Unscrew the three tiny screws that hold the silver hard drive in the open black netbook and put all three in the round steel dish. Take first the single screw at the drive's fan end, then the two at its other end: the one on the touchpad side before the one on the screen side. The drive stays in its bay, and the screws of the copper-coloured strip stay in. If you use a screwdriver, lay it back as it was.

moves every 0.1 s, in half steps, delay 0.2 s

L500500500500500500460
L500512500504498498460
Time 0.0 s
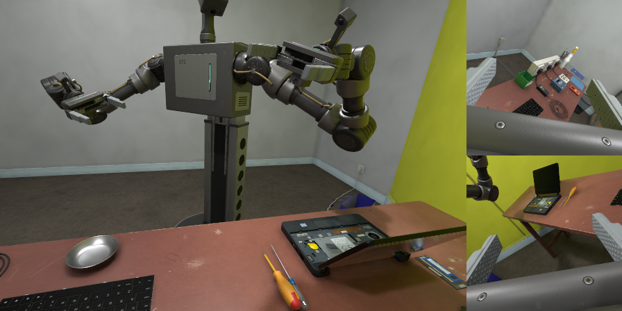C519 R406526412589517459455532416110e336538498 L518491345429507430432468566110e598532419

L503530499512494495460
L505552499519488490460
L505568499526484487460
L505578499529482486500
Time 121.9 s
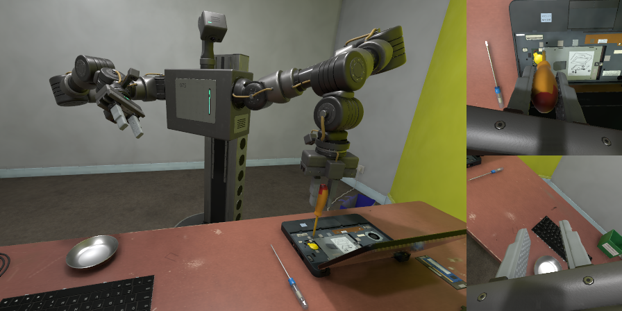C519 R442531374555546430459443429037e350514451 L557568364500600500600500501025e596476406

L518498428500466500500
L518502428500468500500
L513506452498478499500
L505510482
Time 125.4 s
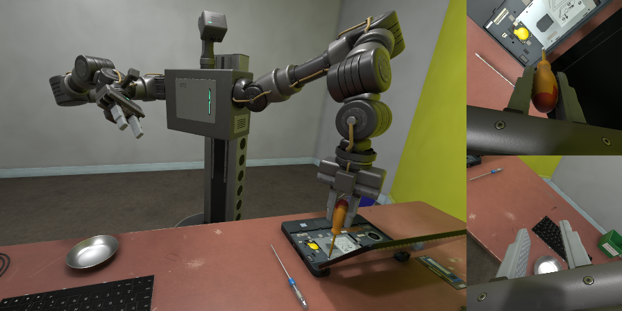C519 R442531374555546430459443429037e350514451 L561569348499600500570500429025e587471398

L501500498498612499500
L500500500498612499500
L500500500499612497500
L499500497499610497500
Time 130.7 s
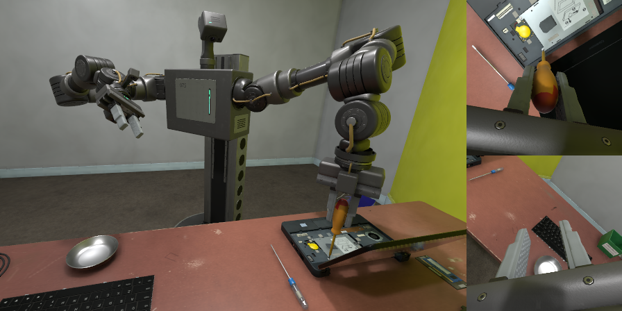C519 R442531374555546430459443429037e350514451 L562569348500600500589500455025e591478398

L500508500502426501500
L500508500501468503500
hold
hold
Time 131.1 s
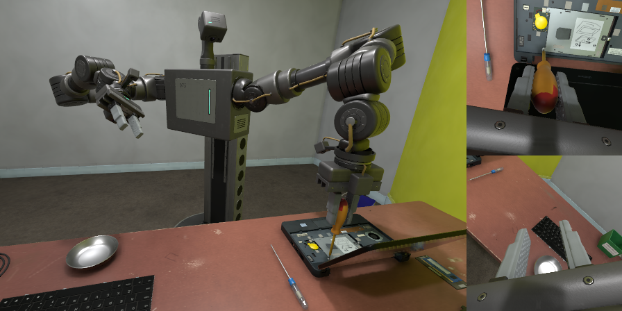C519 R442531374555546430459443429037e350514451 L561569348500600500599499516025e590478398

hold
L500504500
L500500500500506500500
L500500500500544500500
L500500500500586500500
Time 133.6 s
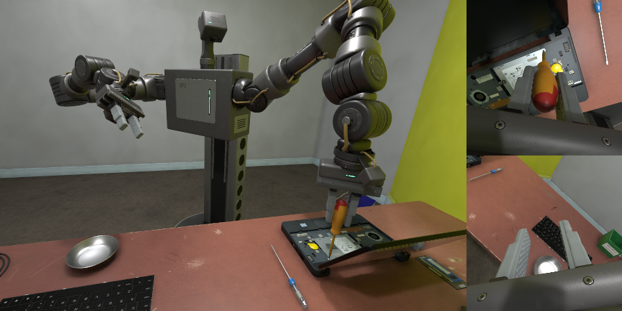C519 R442531374555546430459443429037e350514451 L561569348500600501410500544025e574458396

L500500500498618499500
L500500500500618500500
L502500501500618500500e489492499
L503500499499610502500
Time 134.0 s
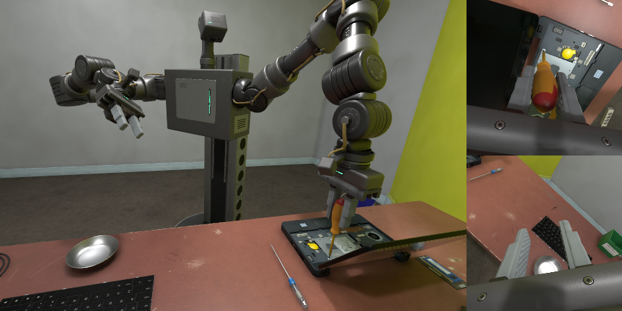C519 R442531374555546430459443429037e350514451 L561569348500600500471500596025e570455395

L503504499497572501500
L500506500498522499500
L498506499498460499500
L499506497500412500500
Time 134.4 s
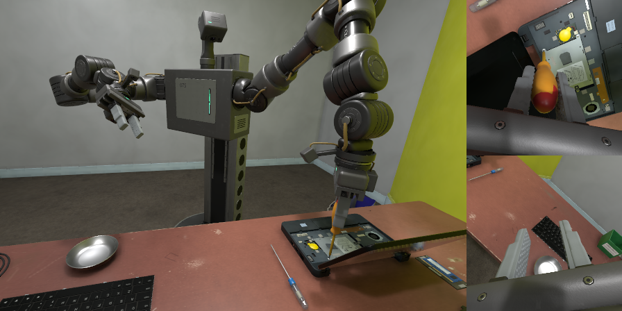C519 R442531374555546430459443429037e350514451 L561569348499600500540500591025e567454395

L501508498499386502500
L501506498499380502500
L498506499500380500500
L499506497500380500500
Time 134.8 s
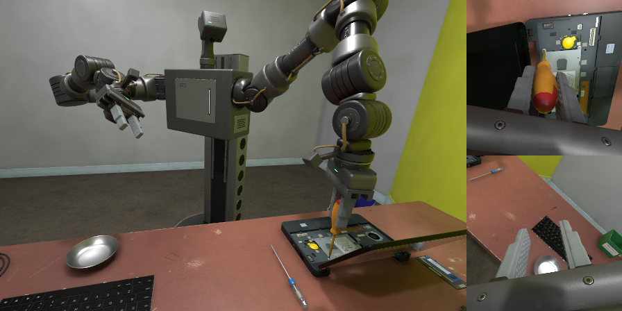C519 R442531374555546430459443429037e350514451 L561569348500600500495500600025e570455395

L498506499500380500500
L500506500499378502500
L500506500499378502500
L500506500499378502500
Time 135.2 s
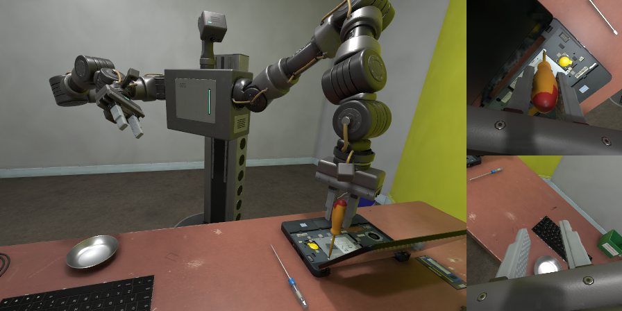C519 R442531374555546430459443429037e350514451 L561569348501600500424500565025e575459396

L500506500500378500500
L500506500500378500500
L501506498501378503500
L501506498499378502500
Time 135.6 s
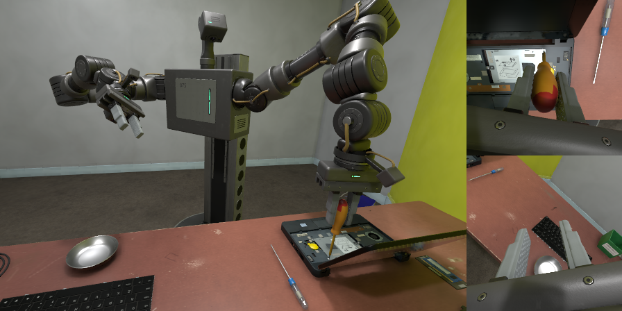C519 R442531374555546430459443429037e350514451 L561569348501600500401501489025e580464397

L500506500499378502500
L500506500499380502500
L500506500499378502500
L500506500499378502500
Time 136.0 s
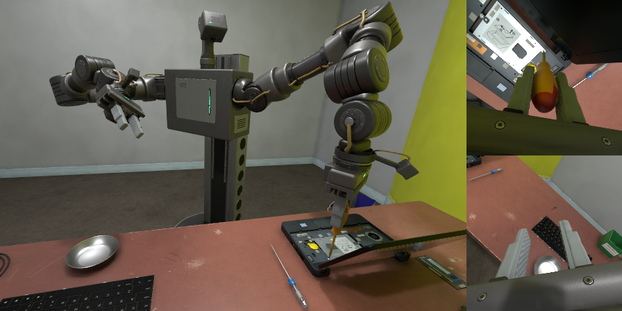C519 R442531374555546430459443429037e350514451 L561569348501600500441501419025e584469397

L500506500499378502500
L500506500499380502500e512518502
L500506500499380502500
L500506500499378502500
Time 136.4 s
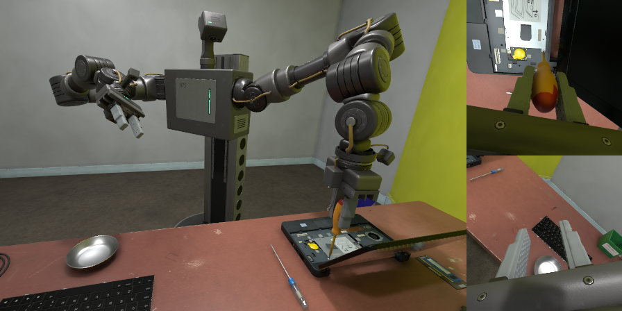C519 R442531374555546430459443429037e350514451 L562569348501600501519500402025e588473397

L498506499497378501500
L500506500500378500500
L499506502500378500500
L499506502500386500500
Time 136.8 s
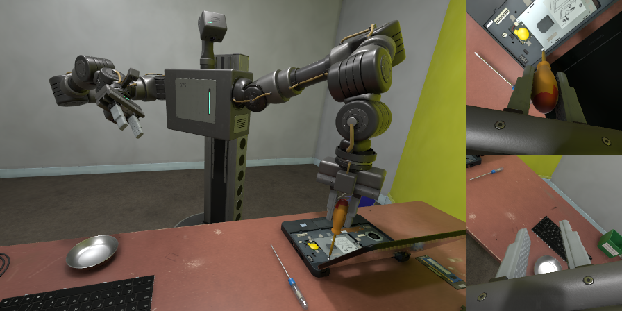C519 R442531374555546430459443429037e350514451 L562569348500600500585500447025e590477398

L499506502499424502500
hold
L500506500
hold
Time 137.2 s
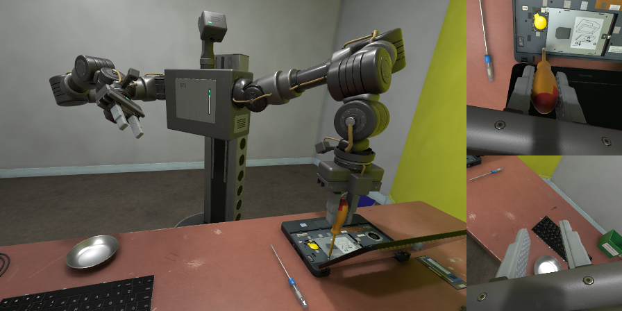C519 R442531374555546430459443429037e350514451 L561569348501600500599500515025e591480398

hold
L500502500
L500500500500506500500
L500500500500544500500
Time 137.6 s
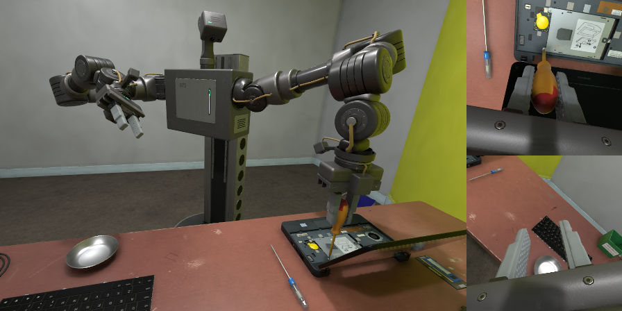C519 R442531374555546430459443429037e350514451 L561569348500600500598500518025e592480398

L500500500500586500500
L500500500500610500500
L501500498500616500500
L501500498500618500500
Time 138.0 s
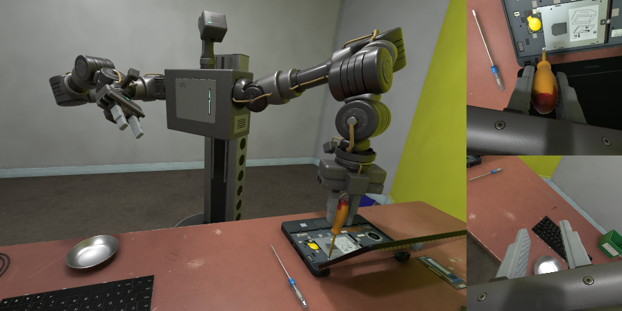C519 R442531374555546430459443429037e350514451 L561569348500600500598500479025e591479398

L501500498500618500500e483472497
L500500500498618499500
L500500500498618499500
L501500498498618499500
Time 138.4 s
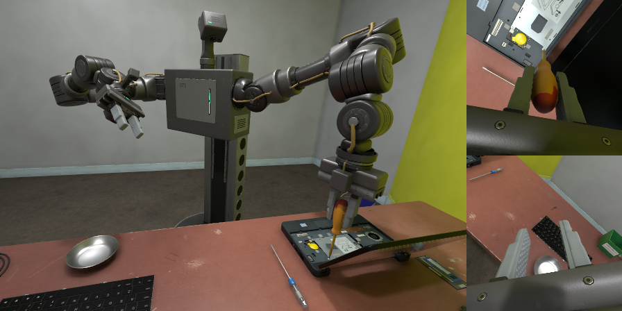C519 R442531374555546430459443429037e350514451 L562569348499600501552501415025e589475398

L499500497499618497500
L499500497498618499500
L499500497498618499500
L500500500498618499500
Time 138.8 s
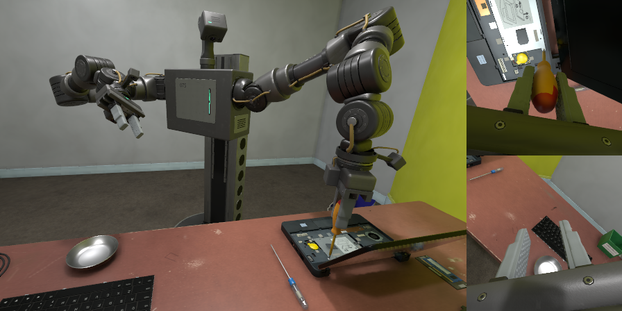C519 R442531374555546430459443429037e350514451 L561569348500600501473501404025e586470397

L500500500498618499500
L498500499497620501500
L498500499497620501500
L498500499497618501500
